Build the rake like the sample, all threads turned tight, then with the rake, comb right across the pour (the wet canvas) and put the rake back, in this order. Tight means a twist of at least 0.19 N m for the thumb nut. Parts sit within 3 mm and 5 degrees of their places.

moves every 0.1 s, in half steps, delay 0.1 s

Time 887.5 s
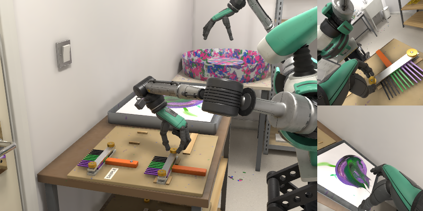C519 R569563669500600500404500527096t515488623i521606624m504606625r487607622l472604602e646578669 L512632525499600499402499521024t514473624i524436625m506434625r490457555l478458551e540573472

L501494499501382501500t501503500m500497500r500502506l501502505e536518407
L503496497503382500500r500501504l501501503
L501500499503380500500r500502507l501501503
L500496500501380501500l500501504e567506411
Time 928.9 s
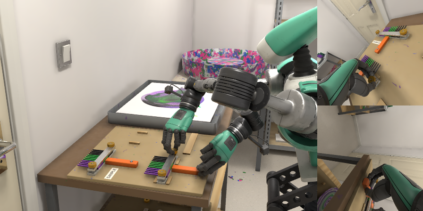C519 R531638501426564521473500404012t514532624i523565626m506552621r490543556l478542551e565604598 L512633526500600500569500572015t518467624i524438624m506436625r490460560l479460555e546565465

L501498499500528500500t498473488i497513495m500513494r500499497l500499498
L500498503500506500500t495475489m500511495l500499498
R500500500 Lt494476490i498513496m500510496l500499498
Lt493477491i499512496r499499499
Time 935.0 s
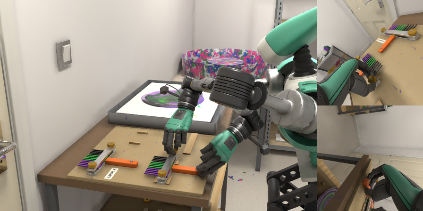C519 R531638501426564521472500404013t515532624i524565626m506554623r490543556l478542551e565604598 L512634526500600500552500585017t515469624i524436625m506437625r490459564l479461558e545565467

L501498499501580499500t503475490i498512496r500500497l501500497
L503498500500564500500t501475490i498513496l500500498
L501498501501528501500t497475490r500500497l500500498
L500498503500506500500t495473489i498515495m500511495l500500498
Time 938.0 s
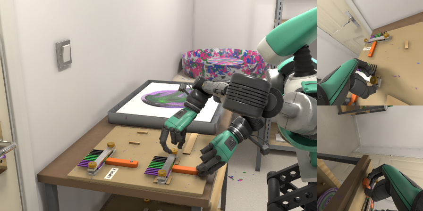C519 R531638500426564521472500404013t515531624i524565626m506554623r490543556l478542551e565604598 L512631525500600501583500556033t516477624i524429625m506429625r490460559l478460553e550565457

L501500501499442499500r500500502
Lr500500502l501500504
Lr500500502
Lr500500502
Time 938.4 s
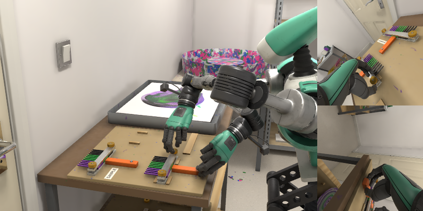C519 R531638500426564521473500404013t515532624i524565626m506554623r490543556l478542551e565604598 L512631526500600500552500585033t515477624i524429626m506429625r490460563l478461558e545564467

Lr500500502
L500502500r500500502
L500506500
L500510500
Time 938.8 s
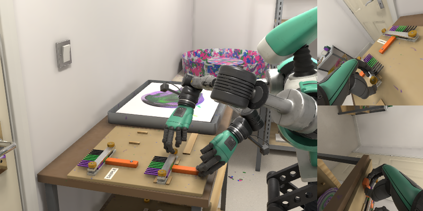C519 R531638501426564521473500404013t515532624i524565626m506554623r490543556l478542551e565604598 L512631526500600500552500585033t515477624i524429626m506429625r490460566l479461559e545564467

L500512500
L500512500
L500512500
hold
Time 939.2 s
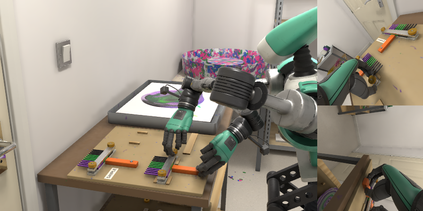C519 R531638501426564521473500404013t515532624i524565626m506554623r490543556l478542551e565604598 L512634526500600500552500585033t515477624i523429626m506429625r490460566l479461559e545565467

L501506499500500500500
hold
Lm501500500
L500504500t500498500i500503500m501502500
L499500501t500492500i500505500m500508500
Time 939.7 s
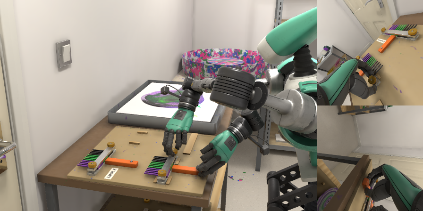C519 R531638501426564521473500404013t515532624i524565626m506554623r490543556l478542551e565604598 L512634526499600500552500585032t515477624i523430625m506430625r490460566l479461559e545565467

L499498501t500490500i500505500m500505500
L499496501t500496500i500506500m500505500
Lt500502500i500505500m500501500
L500498500t500494498i500503499m500503499
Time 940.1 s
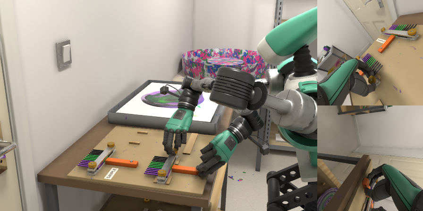C519 R531638501426564521473500404013t515532624i524565626m506554623r490543556l478542551e565604598 L512633526500600500552500585021t515471625i524435626m507435626r490460566l479461559e545565467

Lt502479493i499508497m499509496r500500498l500500498
Lt503474491i498511496m499512495r500500497
L500498500500508500500t503477492l501500497
L500498500500546500500i498512496r500500497e516494468
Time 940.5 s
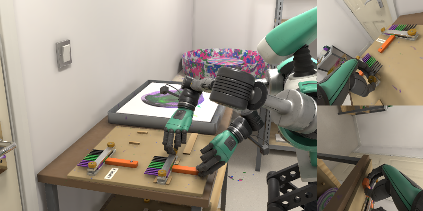C519 R531638501426564521473500404013t515532624i524565626m506554623r490543556l478542551e565604598 L512634526500600500553500585017t515469624i524437625m506437625r490460564l479460558e545565467

L500498500500580500500r500500497l501499498
L503498500500564500500t501478492r500500497l500500498
Lt498477492i498512496r500500497l500500498
Lt495474490i498514495m501511495l500500498
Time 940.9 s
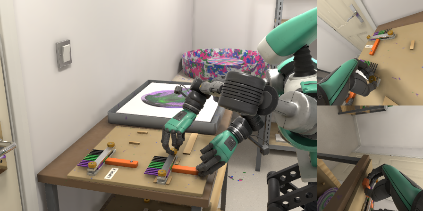C519 R531638500426564521472500404013t515531624i524565626m506554623r490543556l478542551e565604598 L512633525500600500582500557015t521468624i524437625m505438624r490460561l479460555e548566459

Rt504513497 Lt495473488i498515494m500512494r500499497l500499498
L499498501500504500500t494473489l500499498
L499498501500516500500t493475490i498514495m500511495l500499498
Ri498487496 L499498501501528501500r500499499
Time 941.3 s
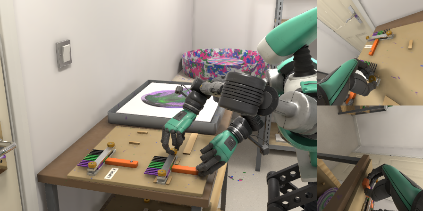C519 R531638501426564521472500404013t515531625i524565626m506554623r490543556l478542551e565604598 L512634526500600500583500555015t520467624i524437625m504439624r490459558l479459552e549566458

Rt503512497m500501501 L501498501501522501500t492476490i498513496l500499499
Rt503511497i498488497 Lt492477490i498511496r499499499
Lm501511495r499499499
Rt503510497i498489496m500501500 Lt491478491r499499499
Rt502509498i499489497
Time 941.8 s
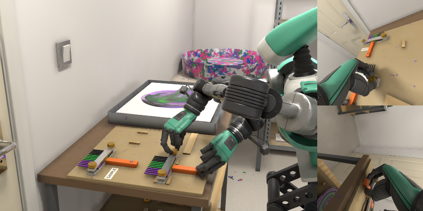C519 R531638501426564521473500404014t515531625i524565627m506555623r490543556l478542551e565604598 L512633526500600500589500545015t519467624i523438625m506437625r490458556l478458551e550567455

Rt502508498i499490497m500501500 Lt490478492i499510497m500511496r500499499
Rt502511497i498488497m500499500 L501498499500510500500e507496493
Rt503513496 L501498499499524499500t490478491i499509497r500499500e513500479
Ri498487496 L501498499500528500500t490479491m500511495
Lt489481492i499508497m500511495
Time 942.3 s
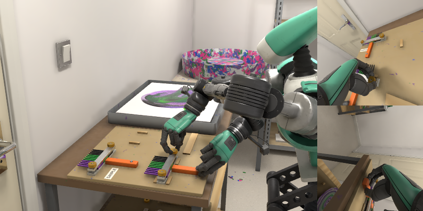C519 R531638501426564521473500404014t515532624i524565627m506555623r490543556l478542551e565604598 L512633526500600500592500539015t519467624i524438625m506437625r490457556l478458551e551567453

Rt502511497
hold
Lt489481491m500512494
Lt494490496i499503499m500507497
Lt501500500i500499500m500501500
L502500496t500501500m500499500
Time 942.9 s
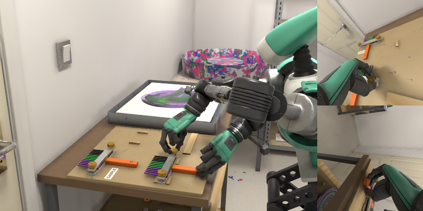C519 R531638501426564521473500404013t515532624i524565626m506554623r490543556l478542551e565604598 L512633526499600500595501532015t518467623i524440624m505436625r490457556l478458551e552568452

Lt499502500i500498500m500498500
Lt498502500i500498500m500498500
Lt499502500i500498500m500497500
Lt498507500i500493500m500495500r500502503l501502502
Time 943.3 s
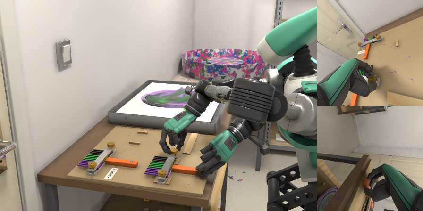C519 R531638501426564521473500404013t515531624i524565626m506554623r490543556l478542551e565604598 L512633526500600500595500532021t519470624i525436624m505434625r490457556l478458551e552568451

Lt496508500i499492501m501496500r500503504l500501503
Li499494501r500502506l501502506
Lt498502501i499499501r500500504l500501504
Lr500500503
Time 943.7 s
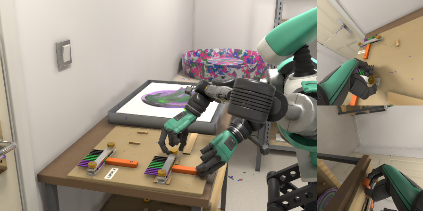C519 R531638501426564521473500404013t515531624i524565626m506554623r490543556l478542551e565604598 L512633526500600500595500532034t515478624i524429625m506429625r490460561l478460556e552568451

Lt500499500i500501500r500500502l500500502
Lr500500502
Lr500500502
Lr500500502l501500501
L500498500
L500496500l500500501
L500494500499482499500
